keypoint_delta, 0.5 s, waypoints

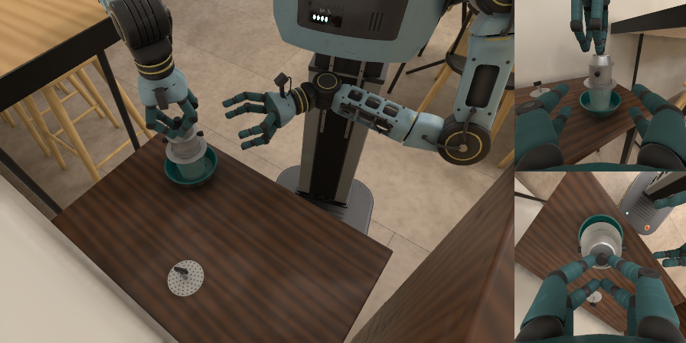R -183 473 470, -1 100 0, 98 1 18, 13, tips 19 -12 131, 19 17 131, -19 7 128, -19 -8 128. L -70 538 537, -92 7 -38, -38 -1 93, 86, tips 19 51 131, 19 -51 131, -19 -51 131, -19 52 131. Base. Camera 654, -4 80 60, 100 5 0

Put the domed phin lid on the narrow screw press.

R504471509463499493538499505t500478499i500517500m500524503r500476503 L500500500499500504503500496t500500500i500500500m500500500r500500500 B500500500
